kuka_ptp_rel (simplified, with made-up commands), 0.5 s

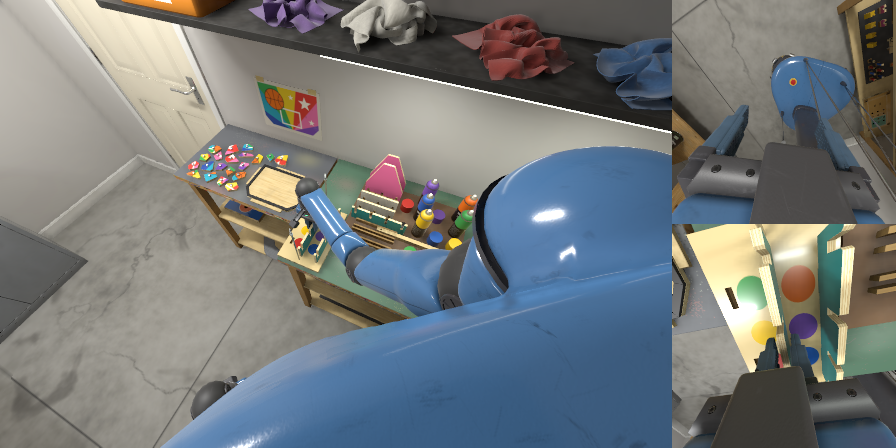R joints -3 24 67 0 -91 55, 578 -187 922, 0 0 -100, -79 -61 0, 20. L joints 3 -42 122 0 -80 0, 172 220 885, 0 0 -100, 5 -100 0, 94. Torso joints 829. Base. Head -28 58. Camera 91 -32 1741, 47 -25 -85, -47 -88 0

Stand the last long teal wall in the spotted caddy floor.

R: PTP_REL {A1 1.34, A2 -1.07, A3 11.03, A4 0.02, A5 -9.87, A6 -4.94}
L: PTP_REL {A1 -0.14, A2 -0.01, A3 0.02, A4 -0.01, A5 -0.01, A6 0.14}
